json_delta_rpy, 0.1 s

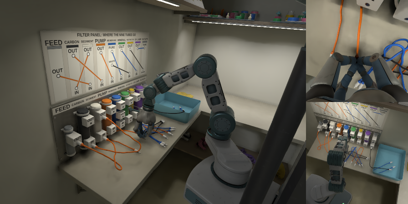R 518 88 899, 4 9 -99, -19 -98 -10, 5, tips 0 -16 155, 14 0 155, 0 8 152, -8 0 152. Base. Camera -102 664 1472, 64 -65 -40, -68 -72 8

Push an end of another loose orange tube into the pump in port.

{"arm": {"position": {"x": 7.9, "y": 5.6, "z": 2.0}, "rotation": {"roll": 0.2, "pitch": -3.1, "yaw": 4.5}, "grip": 0.00, "thumb": {"thumb_x": 0.0, "thumb_y": 2.0, "thumb_z": -2.0}, "index": {"index_x": -2.1, "index_y": 0.0, "index_z": -3.0}, "middle": {"middle_x": 0.0, "middle_y": -2.1, "middle_z": -3.1}, "ring": {"ring_x": 2.2, "ring_y": 0.0, "ring_z": -3.1}}}
